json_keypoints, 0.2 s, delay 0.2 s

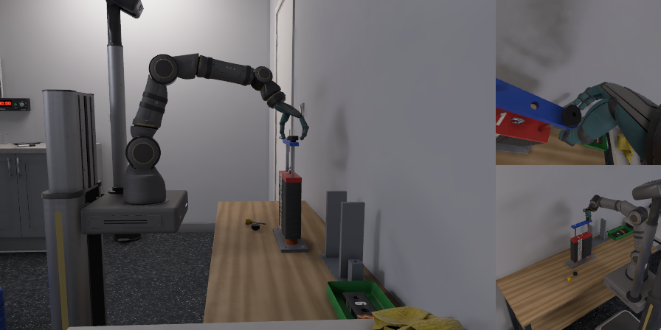R 539 34 376, 0 0 -100, 92 -38 0, 49, tips 13 8 105, 20 70 105, 5 70 105. Base. Camera 332 -1203 438, 5 99 -13, 100 -5 0
{"arm": {"points": [538.8, 34.6, 496.1, 506.6, 47.4, 376.1, 570.5, 20.9, 376.1], "thumb": [13.1, 8.2, 104.5], "index": [19.7, 69.7, 105.2], "middle": [5.1, 70.2, 105.3]}, "base": [0.0, 0.0, 0.000]}

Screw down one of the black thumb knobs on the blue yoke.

{"arm": {"points": [539.0, 34.5, 495.8, 518.5, 42.5, 375.9, 559.1, 25.6, 375.8], "thumb": [13.1, 21.3, 104.5], "index": [19.6, 56.3, 105.2], "middle": [5.1, 56.4, 105.4]}}
